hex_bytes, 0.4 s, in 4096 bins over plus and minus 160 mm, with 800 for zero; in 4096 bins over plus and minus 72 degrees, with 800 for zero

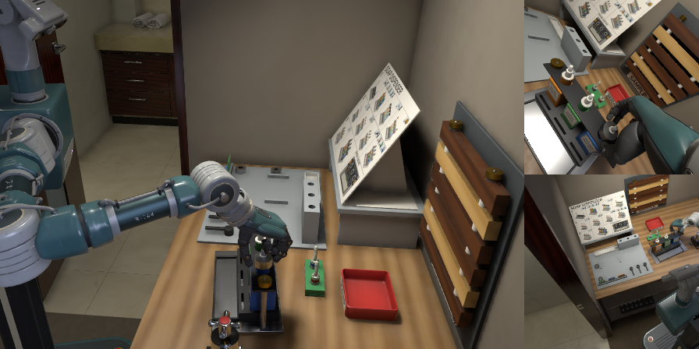R 14 595 760, -1 100 0, 90 1 43, 41, tips 15 19 124, 24 75 125, 6 75 125, -10 41 63, -22 40 58. Base. Camera 750, 1 47 88, 100 -2 0

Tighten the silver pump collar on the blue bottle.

7F57FF80180780336A92B8008008008008008008008008008017F08197FC800814800800800
